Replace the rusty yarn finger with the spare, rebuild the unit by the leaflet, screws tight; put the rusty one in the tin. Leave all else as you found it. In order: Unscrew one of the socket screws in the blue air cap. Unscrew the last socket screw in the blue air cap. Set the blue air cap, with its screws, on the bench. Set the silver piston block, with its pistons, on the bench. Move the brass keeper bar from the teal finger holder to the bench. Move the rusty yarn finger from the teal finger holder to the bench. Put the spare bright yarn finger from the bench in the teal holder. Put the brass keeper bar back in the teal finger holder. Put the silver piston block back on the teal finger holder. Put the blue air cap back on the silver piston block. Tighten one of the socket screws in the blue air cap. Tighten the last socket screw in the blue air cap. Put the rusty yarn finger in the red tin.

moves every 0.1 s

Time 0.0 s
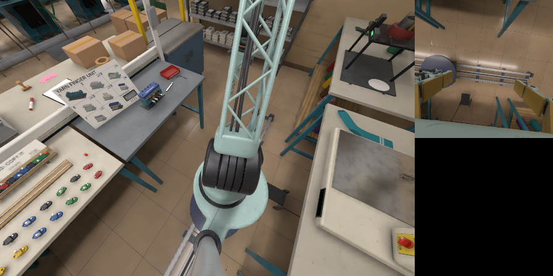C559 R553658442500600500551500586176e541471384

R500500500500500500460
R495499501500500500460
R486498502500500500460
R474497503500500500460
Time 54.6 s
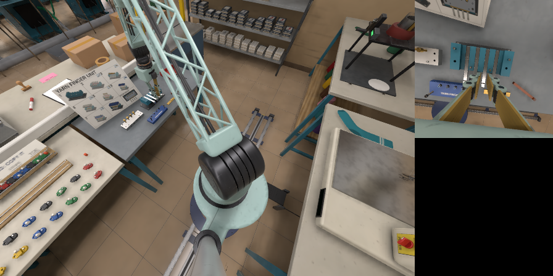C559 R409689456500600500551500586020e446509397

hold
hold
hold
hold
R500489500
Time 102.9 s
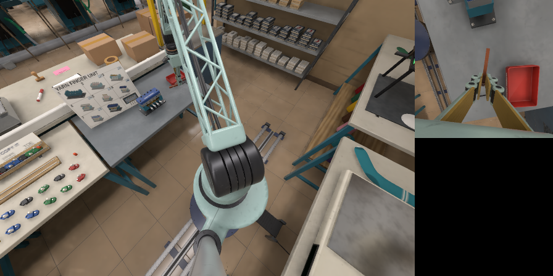C559 R448687490500600500452500588009e473515414

B497482510
hold
hold
hold
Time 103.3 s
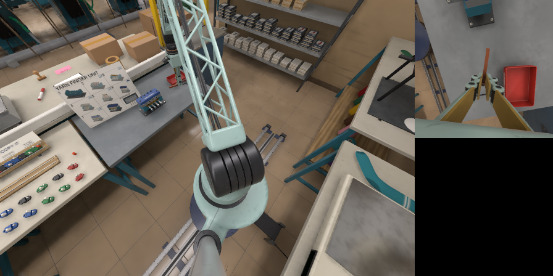C559 R448687490500600500452500588009e474515415

hold
hold
R499499508
R499498517
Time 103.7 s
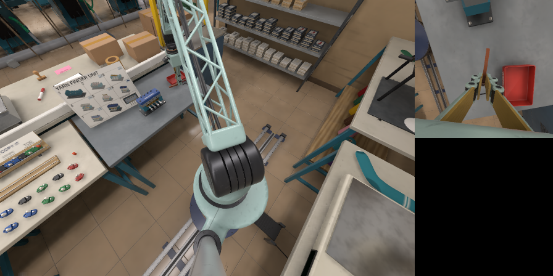C559 R448687491500600500452500588009e474515416

R498497528
R497496537
R496495546
R496497551
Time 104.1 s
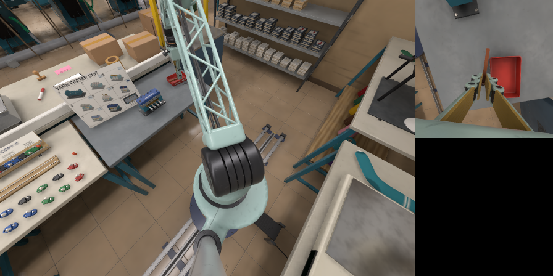C559 R446684509500600498452502588009e475526421

R495499551
R495502546
R497506535
R498510523
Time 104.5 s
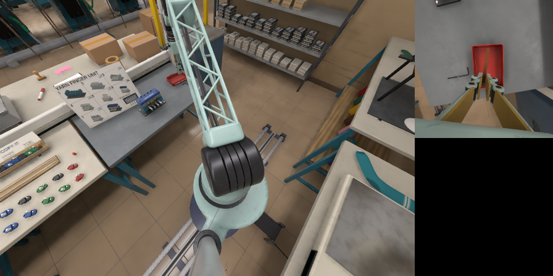C559 R445686527500600498452502588009e475544429

R499510512
R500507504
R500502500
hold
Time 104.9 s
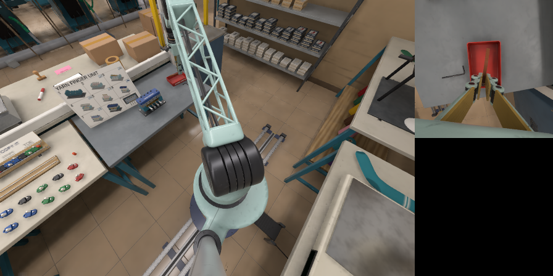C559 R445688529500600500452500588009e475547430

hold
hold
R500512499
R500523499
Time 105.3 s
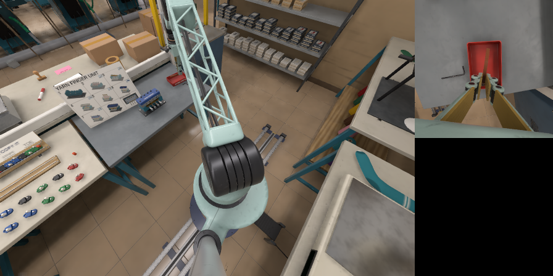C559 R444692529500600500452500588009e475548431

R500528500
R500522500
R499514501
R500508500
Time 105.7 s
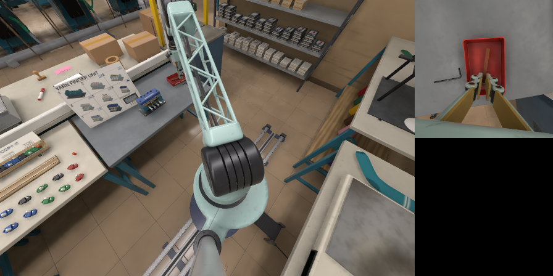C559 R444700529500600500452500588009e474554432

R500503500
R500501500
hold
hold
R500500500500500500516
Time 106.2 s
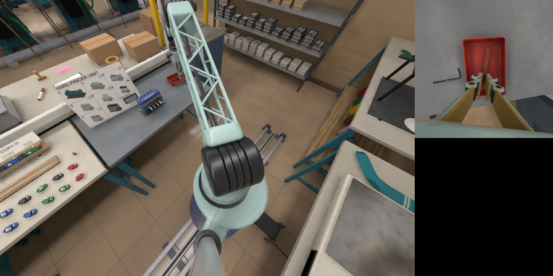C559 R444701529500600500452500588009e474555432

hold
hold
hold
hold
hold
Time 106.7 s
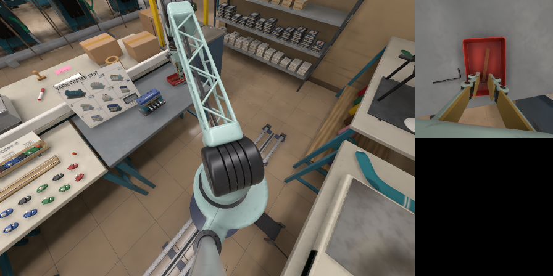C559 R444701529500600500452500588026e474555432

R500493500
R500485500
R500474499
R500467499500500500540
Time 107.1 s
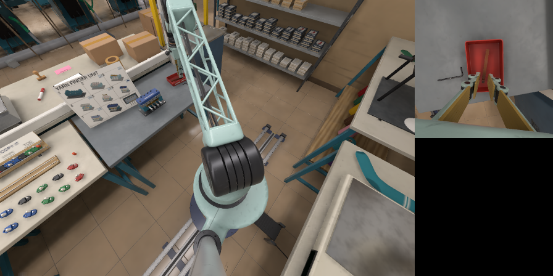C559 R444693528500600501452499588026e475550431

R501457498499500500540
R502451496499500500540
R503449491499500500540
R505450484499500499529
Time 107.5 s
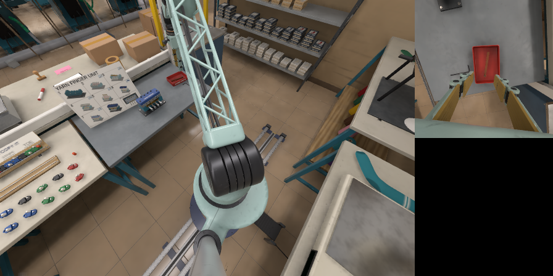C559 R445672526499600501452499588073e476535426

R508456476
R510464469
R512474465
R511485465
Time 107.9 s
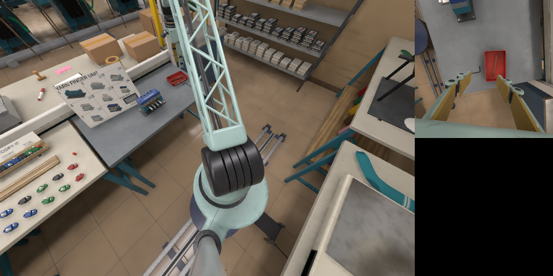C559 R450658512500600502452498588080e479513416

R509493472
R507498480
R504500490
hold
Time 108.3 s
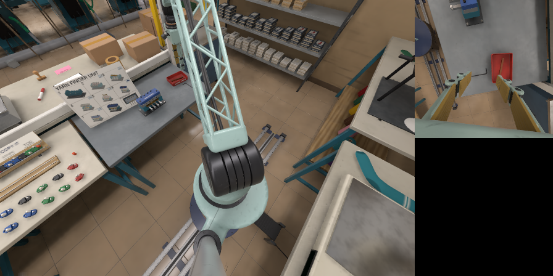C559 R452657505500600501452499588080e481505411

hold
R500501500
hold
hold
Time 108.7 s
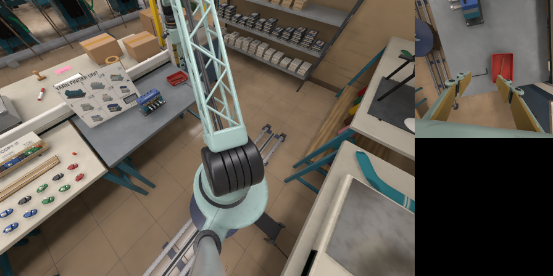C559 R452657505500600500452500588080e481506411

hold
hold
hold
hold
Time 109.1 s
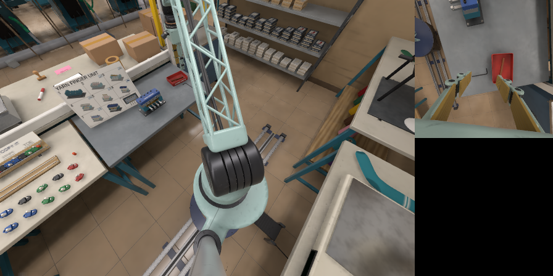C559 R452657505500600500452500588080e481506411

hold
hold
hold
hold
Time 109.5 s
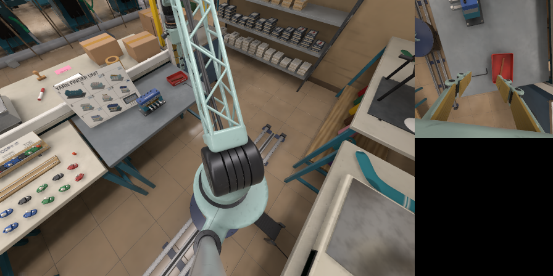C559 R452657505500600500452500588080e481506411

done
